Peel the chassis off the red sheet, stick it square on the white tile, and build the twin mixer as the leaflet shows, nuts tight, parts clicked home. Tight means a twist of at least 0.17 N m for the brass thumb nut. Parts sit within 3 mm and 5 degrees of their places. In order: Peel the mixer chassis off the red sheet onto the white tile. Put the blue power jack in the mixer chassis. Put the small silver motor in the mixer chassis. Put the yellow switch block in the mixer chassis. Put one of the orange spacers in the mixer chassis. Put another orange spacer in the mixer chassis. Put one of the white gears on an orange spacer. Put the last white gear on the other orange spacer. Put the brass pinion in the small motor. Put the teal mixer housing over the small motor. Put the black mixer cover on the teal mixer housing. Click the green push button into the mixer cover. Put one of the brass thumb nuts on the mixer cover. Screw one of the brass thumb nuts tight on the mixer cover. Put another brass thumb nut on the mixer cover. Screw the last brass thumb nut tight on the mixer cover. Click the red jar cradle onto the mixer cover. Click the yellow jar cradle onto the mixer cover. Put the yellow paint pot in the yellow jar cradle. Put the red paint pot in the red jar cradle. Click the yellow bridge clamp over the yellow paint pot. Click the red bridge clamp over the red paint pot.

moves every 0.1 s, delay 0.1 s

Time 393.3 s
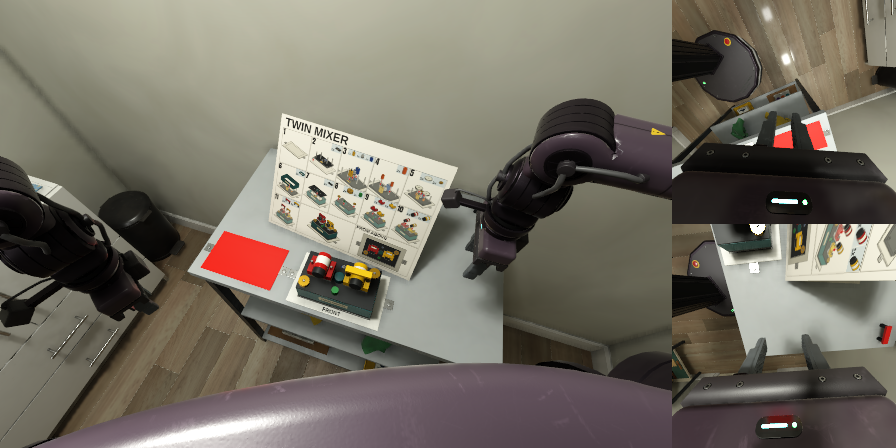C556 R562626316500600500528500596050e622542277 L414626290500600500429500570021e369542234 E490556

hold
hold
hold
hold
hold
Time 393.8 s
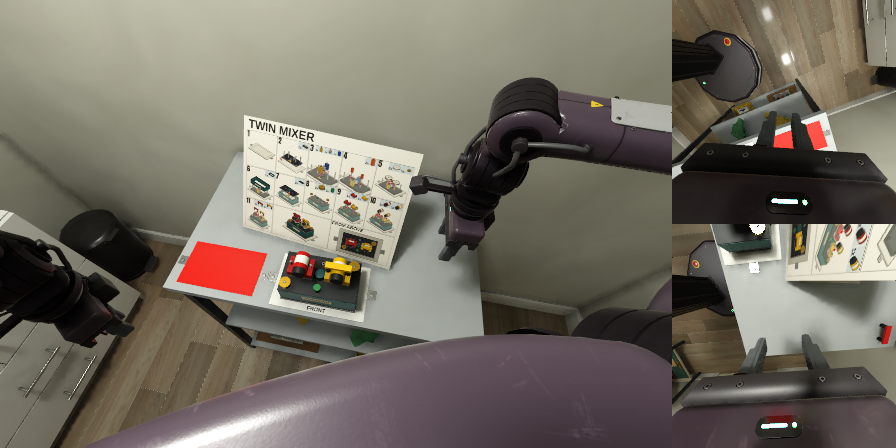C556 R554626321500600500520500598050e618542288 L409626282500600500423500564021e369542223 E485556

R501500500500500500478
R505504509
R511510519
R516515528500499500500
R519518534
